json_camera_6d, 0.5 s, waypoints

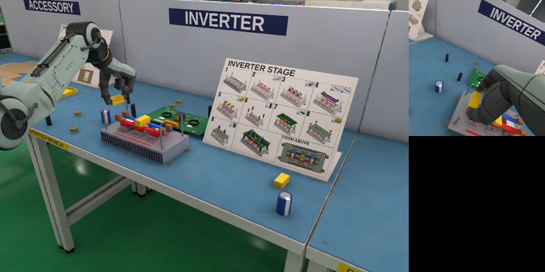R -295 -131 1030, -17 80 57, 61 -36 70, 27, tips 19 24 148, 19 86 150, 8 54 76, -13 51 67. Base. Camera 517, 0 -89 -46
{"arm": {"position": [-0.295, -0.131, 1.030], "rotation": [-0.770, -0.470, 0.432, 0.615, -0.362, 0.701], "gripper": 0.027, "thumb": [0.019, 0.024, 0.148], "index": [0.019, 0.086, 0.150], "middle": [0.008, 0.054, 0.076], "ring": [-0.013, 0.051, 0.067]}, "base": [0.000, 0.000, 0.000]}

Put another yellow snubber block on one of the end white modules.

{"arm": {"position": [-0.257, -0.089, 1.036], "rotation": [-0.816, -0.438, 0.377, 0.549, -0.383, 0.743], "gripper": 0.012, "thumb": [0.020, 0.037, 0.146], "index": [0.021, 0.074, 0.148], "middle": [0.008, 0.054, 0.076], "ring": [-0.013, 0.051, 0.068]}, "base": [0.000, 0.000, -0.001]}
